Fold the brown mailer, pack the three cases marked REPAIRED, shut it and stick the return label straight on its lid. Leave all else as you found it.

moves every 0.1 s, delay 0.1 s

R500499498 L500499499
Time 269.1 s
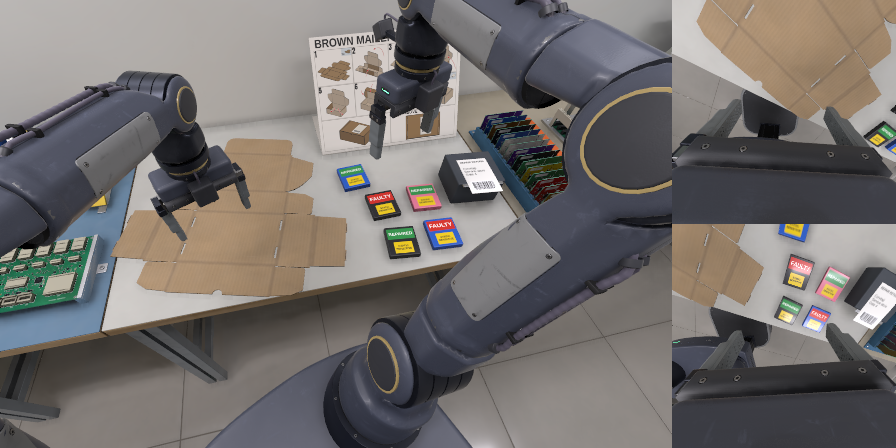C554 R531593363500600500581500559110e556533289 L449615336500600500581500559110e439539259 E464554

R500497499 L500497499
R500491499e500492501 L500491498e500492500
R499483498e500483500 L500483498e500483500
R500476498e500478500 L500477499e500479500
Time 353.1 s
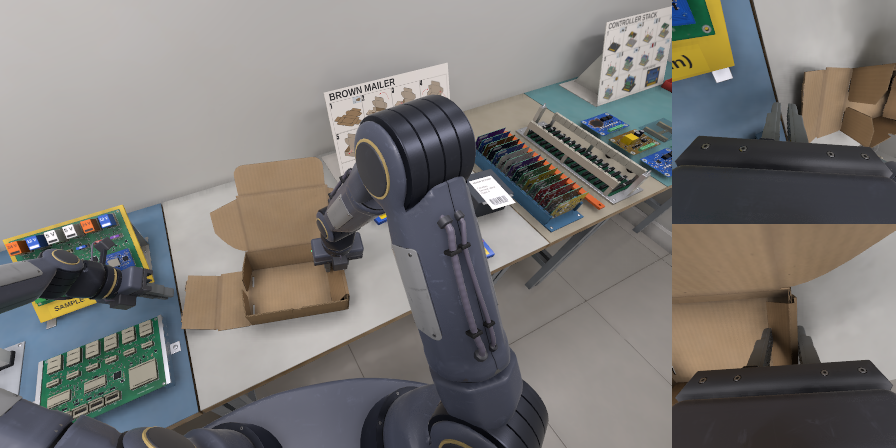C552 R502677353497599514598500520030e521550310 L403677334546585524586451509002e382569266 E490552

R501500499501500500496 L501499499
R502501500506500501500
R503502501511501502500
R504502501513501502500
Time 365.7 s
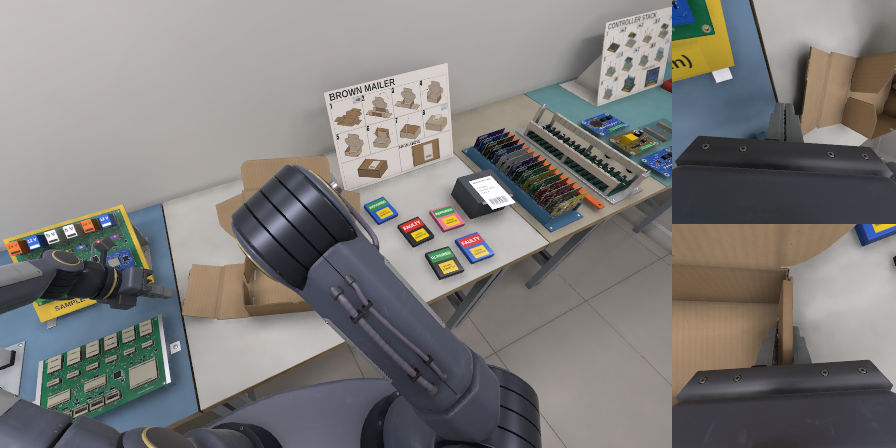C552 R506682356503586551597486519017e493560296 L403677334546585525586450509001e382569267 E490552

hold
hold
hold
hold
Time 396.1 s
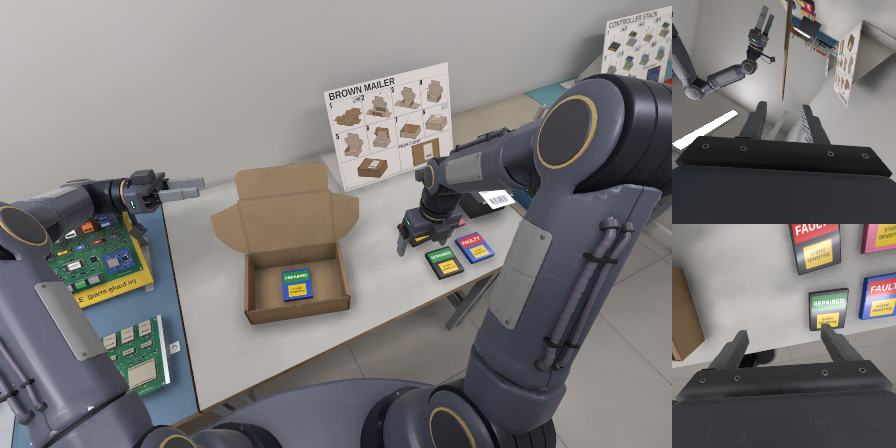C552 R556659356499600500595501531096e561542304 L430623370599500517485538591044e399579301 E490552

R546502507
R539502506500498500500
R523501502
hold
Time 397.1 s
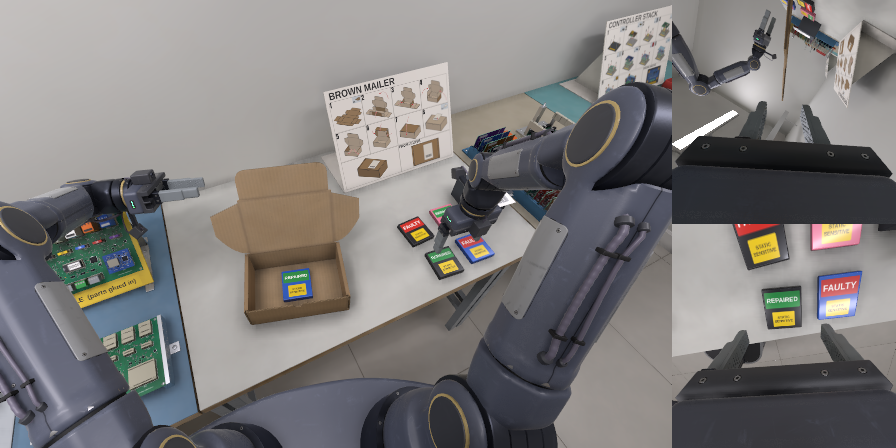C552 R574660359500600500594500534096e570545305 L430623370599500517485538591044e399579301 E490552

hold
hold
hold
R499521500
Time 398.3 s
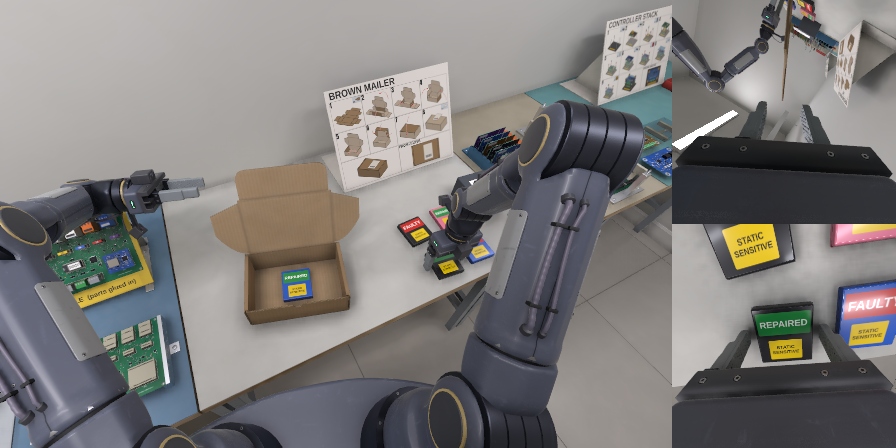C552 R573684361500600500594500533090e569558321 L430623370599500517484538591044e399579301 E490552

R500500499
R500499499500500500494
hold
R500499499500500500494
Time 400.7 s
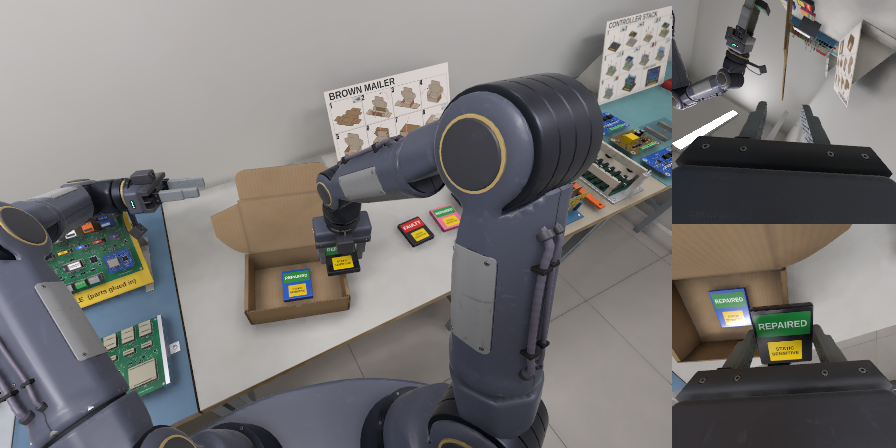C552 R501654345500600500599500517071e537540300 L430623370599500517485538591044e399579301 E490552

R442508495
R460522496
R479535498
R493541500
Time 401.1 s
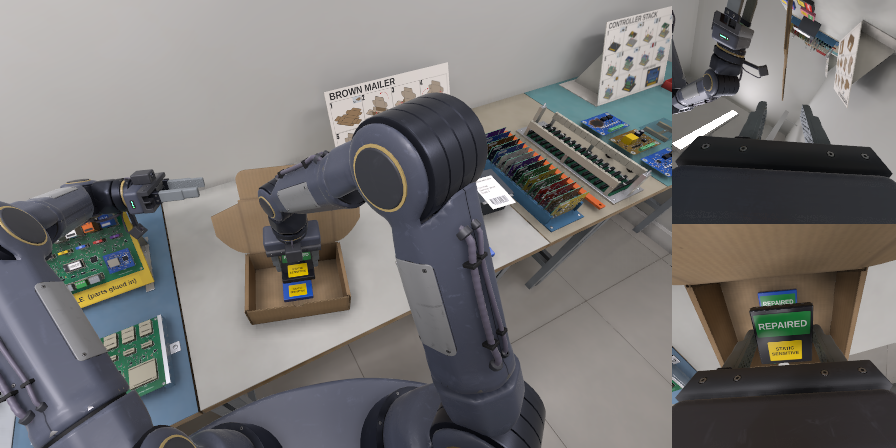C552 R479661343500600500598500517071e520546303 L430623370599500517485538591044e399579301 E490552

R500539500
R502530499500500500500
R501521499
R501514499
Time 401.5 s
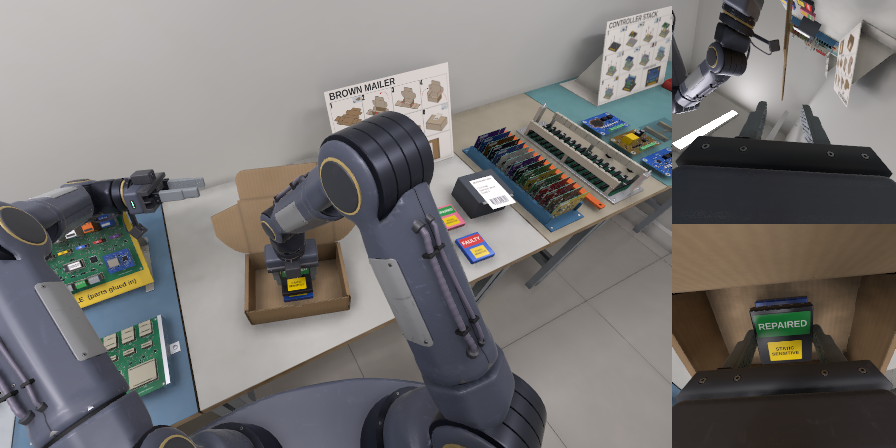C552 R478677343500600500599500517071e512555309 L430623370599500517485538591044e399579301 E490552

R501509500500500501521
hold
hold
R501499499
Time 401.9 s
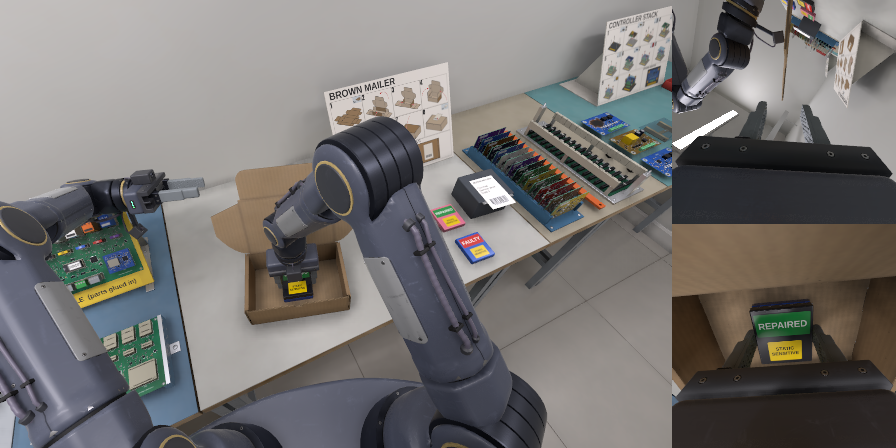C552 R478680343500600500599500517073e511557311 L430623370599500517485538591044e399579301 E490552

hold
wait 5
R502500500
hold
hold
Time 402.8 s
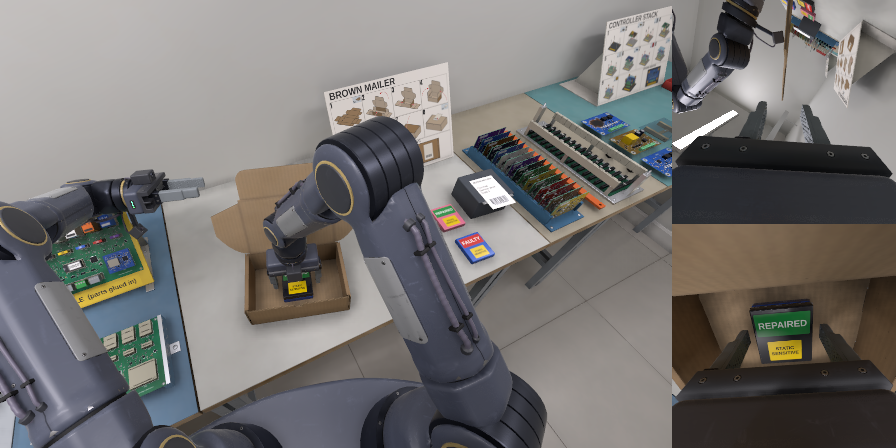C552 R478680343500600500599501517092e511557311 L430623370599500517485538591044e399579301 E490552

R501499499
hold
R501498499
R501484499
R501466499
R502453499
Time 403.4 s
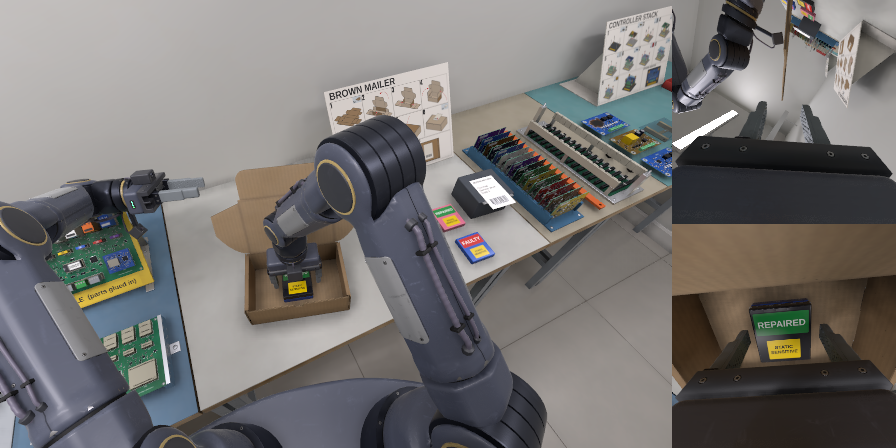C552 R478678343499600500599501517092e512556310 L430623370599500517485538591044e399579301 E490552

R505448499
R522457502
R543472504
R561486506
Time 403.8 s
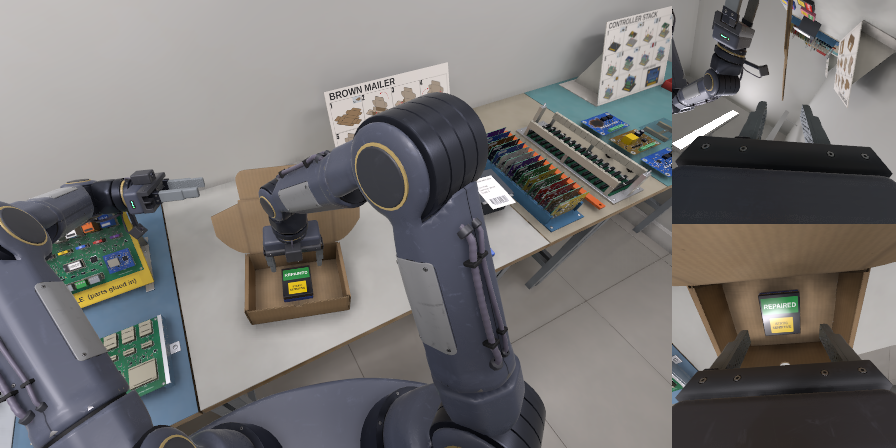C552 R482658344499600500599501517092e523545303 L430623370599500517485538591044e399579301 E490552

R568494506
R570498507500501499500
R572500509500503499500
R571501517500510500500
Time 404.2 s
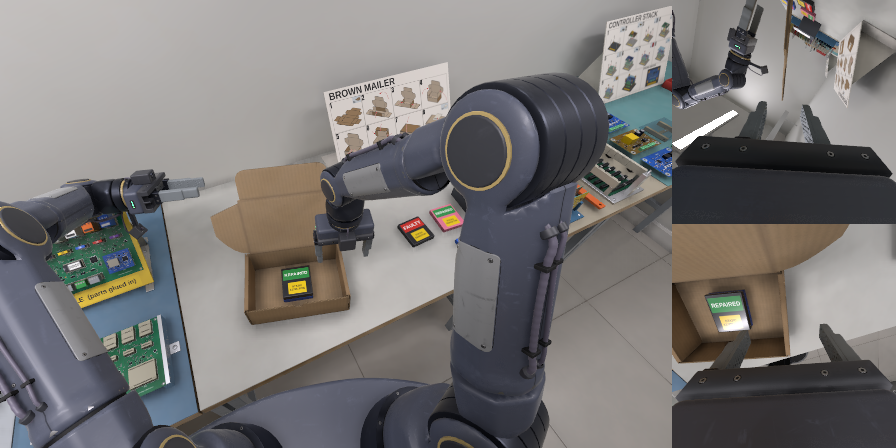C552 R510654347500600500599500517092e541539301 L430623370599500517485538591044e399579301 E490552

R566502527500519500512
R563504536500528499500
R556505541500533499500
R554505544500536500500
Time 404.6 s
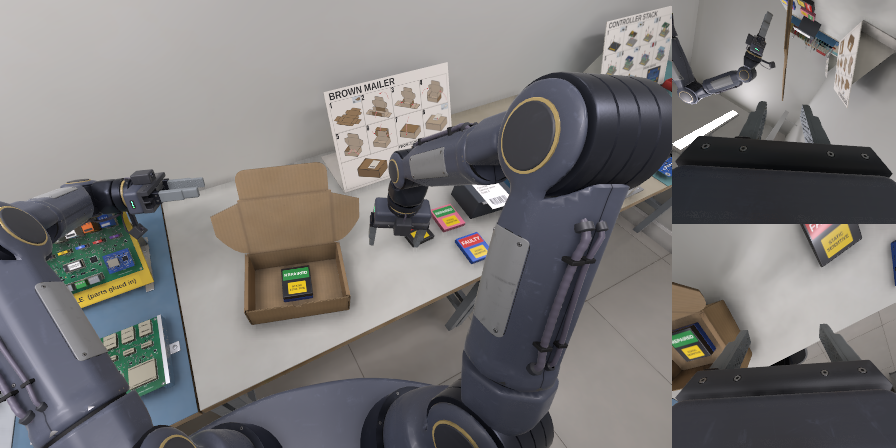C552 R539655359499600500599501490092e552541304 L430623370599500517484538591044e399579301 E490552

R553505544500537500500e501522530
R550505542501535500500
R546504540501532499500
R545504537500531499500
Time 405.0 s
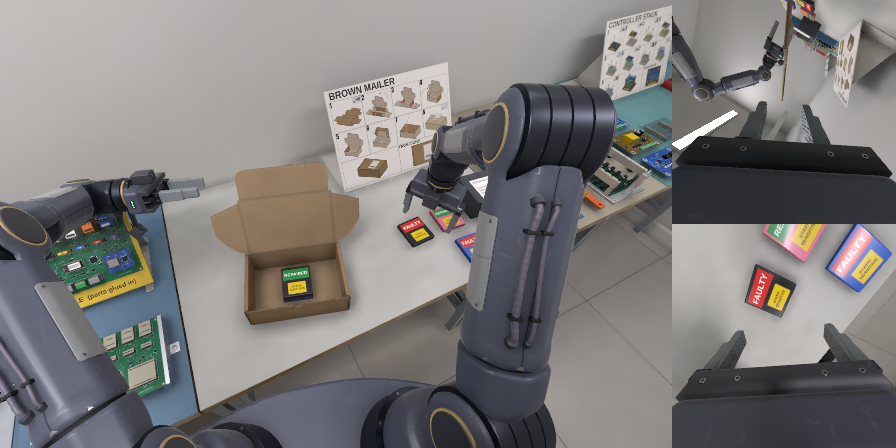C552 R561658378499600500580500440104e554550316 L430623370599500517484538591044e399579300 E490552

R542504535500529500500
R537504531501526500500
R533503527501523500500
R521502517501515500500
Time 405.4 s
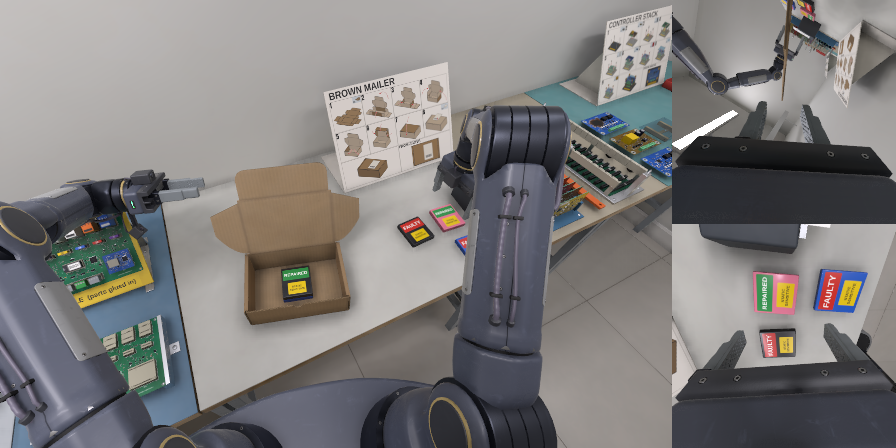C552 R579660393500600499547500412104e558563328 L430623370599500517484538591044e399579300 E490552

R507500506
hold
hold
hold
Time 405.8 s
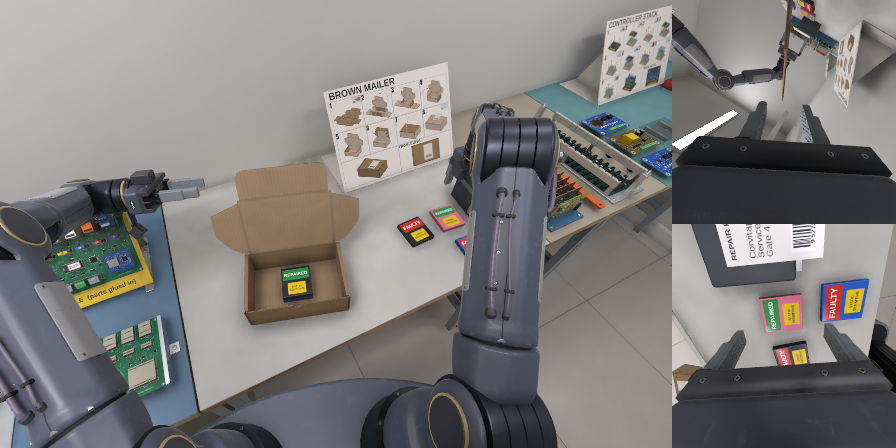C552 R585660398499600500535500406104e560569331 L430623370599500517484538591044e399579300 E490552

hold
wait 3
R498521499
R496542500500499500500
R497548500
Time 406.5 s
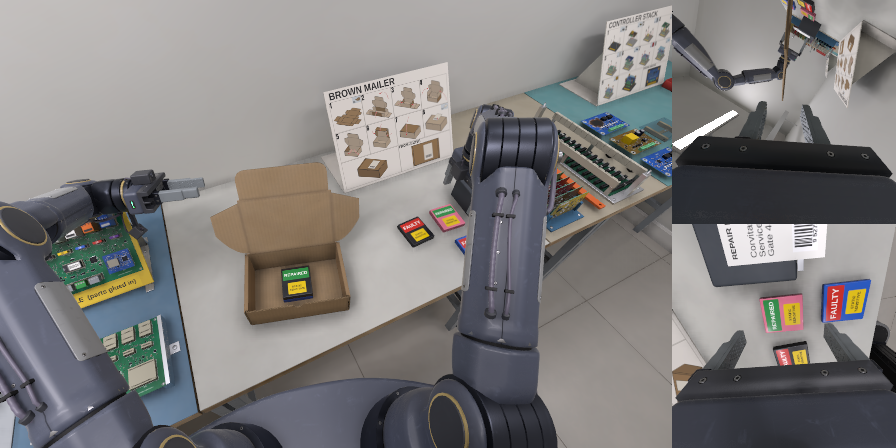C552 R584663399500600500535500406104e560570332 L430623370599500517485538591044e399579301 E490552

R499540501500499500500
R500529499
R500518499501500500494
R499510499
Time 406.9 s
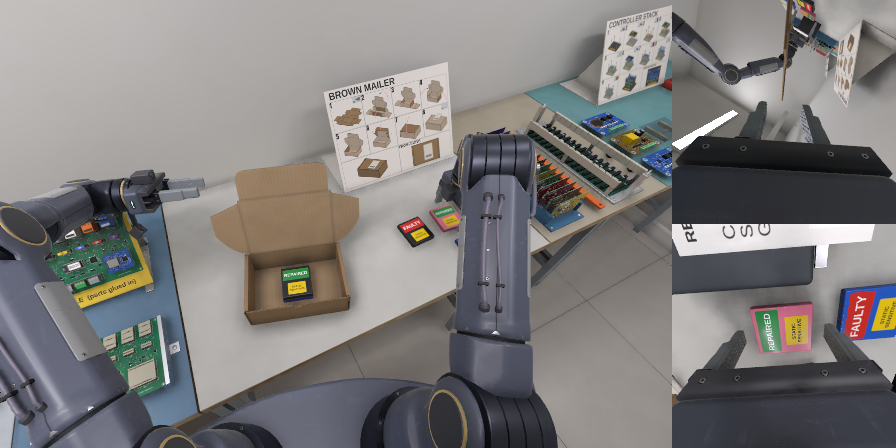C552 R583682399500600499536500407104e560580337 L430623370599500517484538591044e399579300 E490552

R500506499
hold
hold
R500499499500500500494
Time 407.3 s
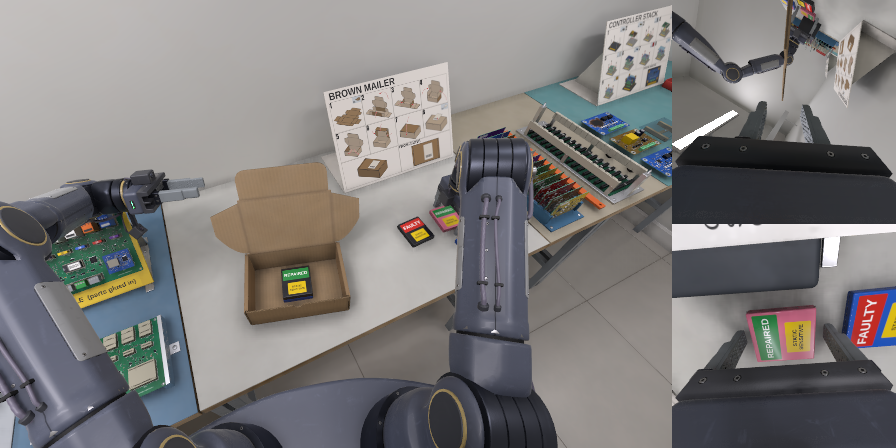C552 R583685399500600500536500407098e560582338 L430623370599500517484538591044e399579300 E490552

hold
R500499499500500500494
hold
R500499499500500500494
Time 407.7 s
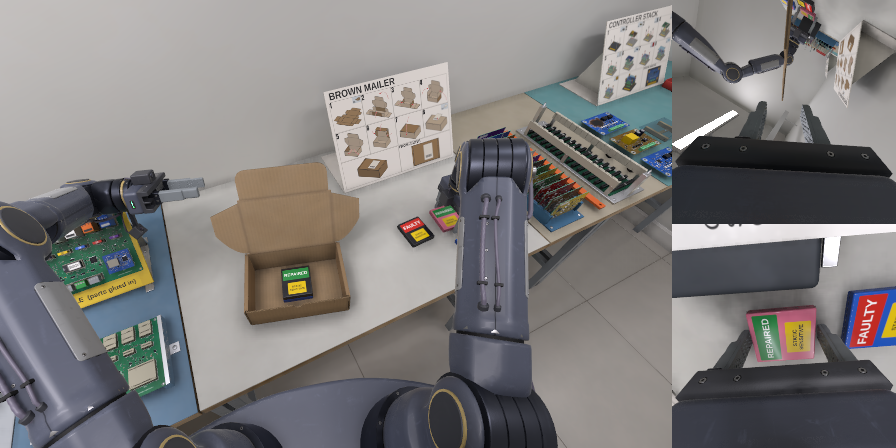C552 R583685399500600500536500407086e560582338 L430623370599500517485538591044e399579300 E490552

hold
R500499499500500500496
hold
R500499499500500500496
R500496499
R500483499
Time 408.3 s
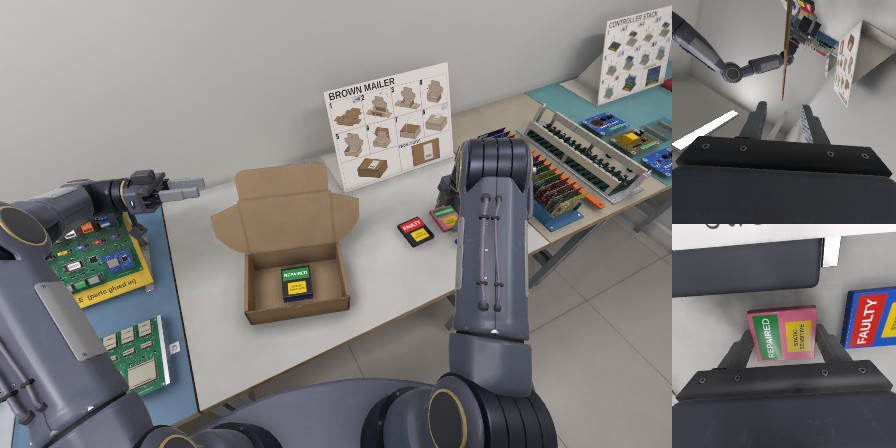C552 R583685399500600500536500407080e560582338 L430623370599500517485538591044e399579300 E490552

R500469499
R500460499
R500457498500499500500
R498454496500497500500
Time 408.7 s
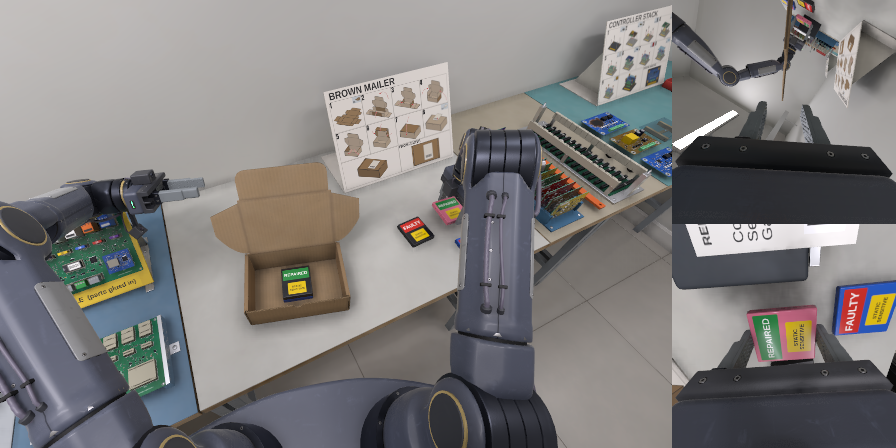C552 R583674399500600500536500407080e560575335 L430623370599500517485538591044e399579300 E490552

R494455490500493500500
R485468476500483500500
R475483464500473500500
R468492456500466500500
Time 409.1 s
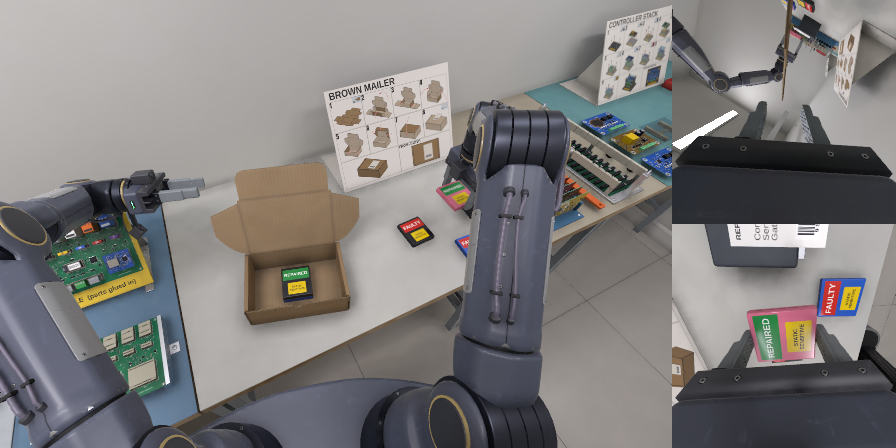C552 R580656394500600500548501412080e559562327 L430623370599500517485538591044e399579300 E490552

R468496454499464500500
R467497453499464500500
R466497452500463500500
R464497450500462500500
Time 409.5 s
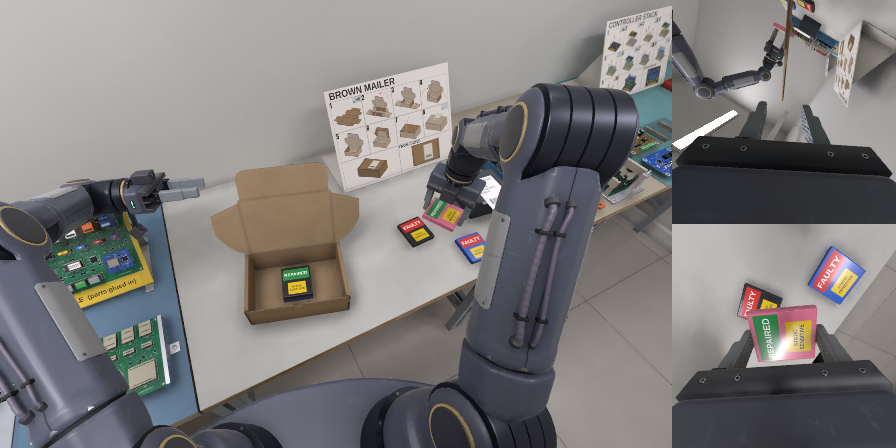C552 R567654374500600500586500449080e558547313 L430623370599500517485538591044e399579301 E490552

R462497451499463500500
R455498456499467500500
R445499463500473500504
R439500475500484500500
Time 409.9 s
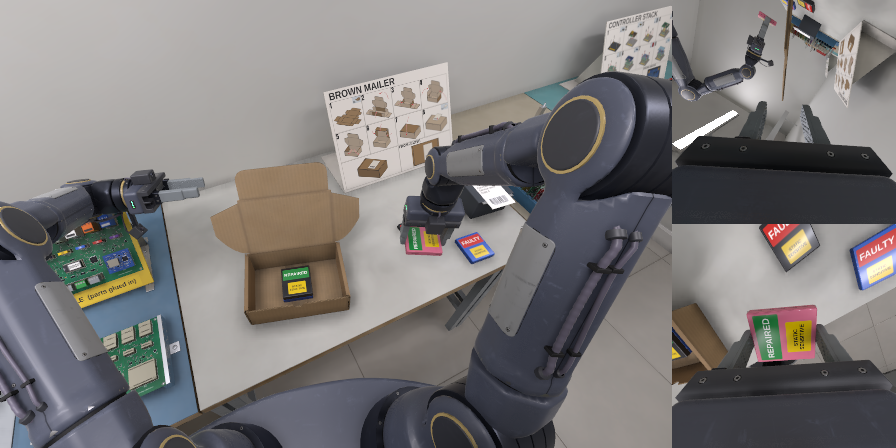C552 R549653354500600500600500502080e559539299 L430623370599500517485538591044e399579301 E490552

R434501486499493500500
R433501493e462503508
R434501495500500501500
R434501495
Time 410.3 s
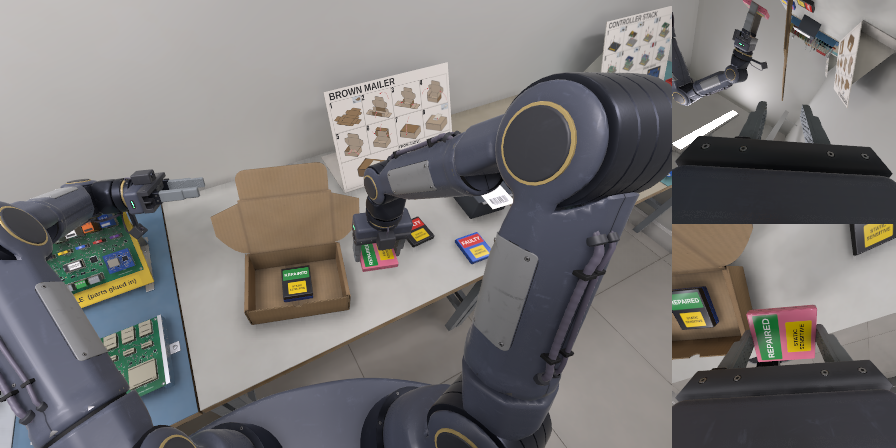C552 R521654347501600500599499517079e547538299 L430623370599500517485538591044e399579301 E490552

R436502495
R438502495
R441503495
R453513496
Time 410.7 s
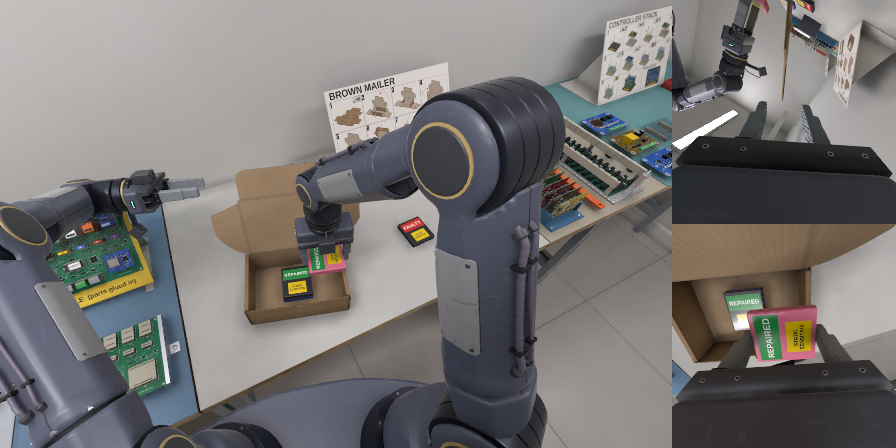C552 R493655345500600500599500517079e530542301 L430623370599500517485538591044e399579301 E490552

R470525498
R486534499
R498536500
R502530500
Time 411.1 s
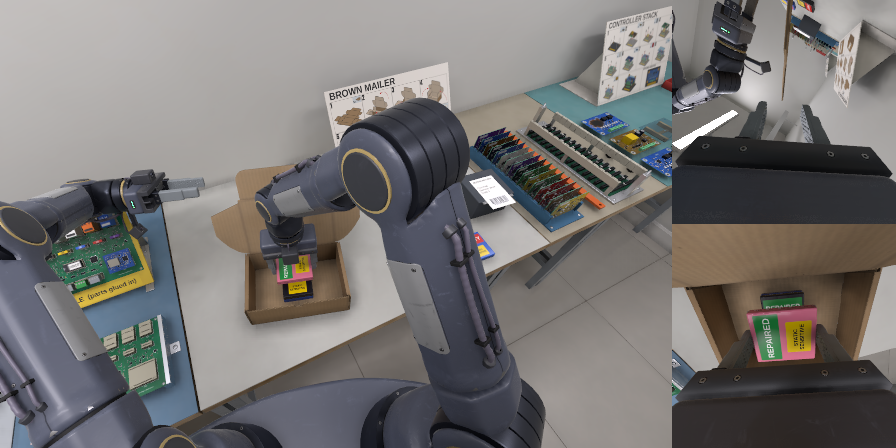C552 R478665343500600500599500517079e517549305 L430623370599500517485538591044e399579301 E490552

R502520499
R502513499
R501510500500500500521
R501505500
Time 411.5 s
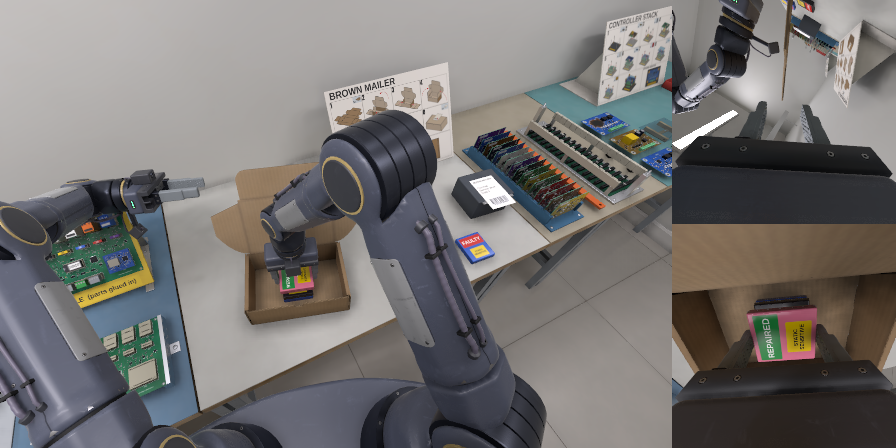C552 R478675343500600500599500517079e513554309 L430623370599500517485538591044e399579301 E490552

hold
hold
hold
hold
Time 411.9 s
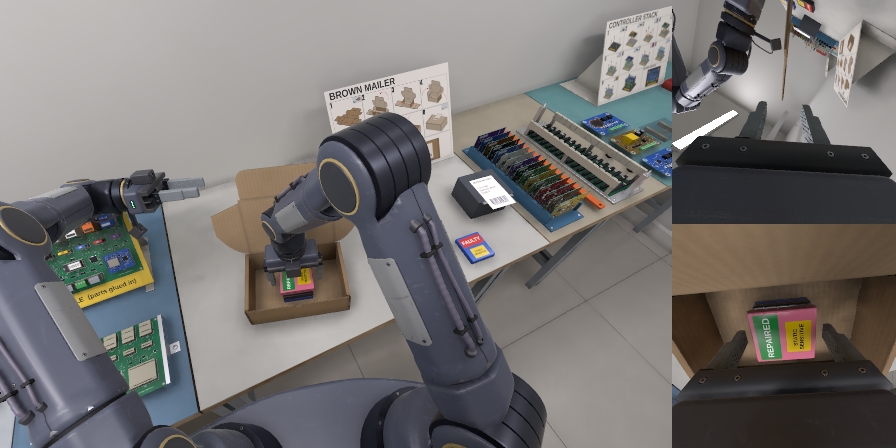C552 R478676343500600500599500517100e512555310 L430623370599500517485538591044e399579301 E490552

R501496499
R502480499
R503462499500500500494
R507453497
